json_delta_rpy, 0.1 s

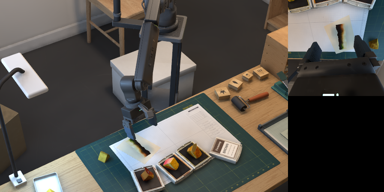R 596 21 854, 22 29 -93, 80 -60 0, 94. Camera 1789 246 2117, -73 -13 -67, -19 98 1

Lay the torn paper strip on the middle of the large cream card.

{"arm": {"position": {"x": -6.5, "y": -0.1, "z": 7.1}}}
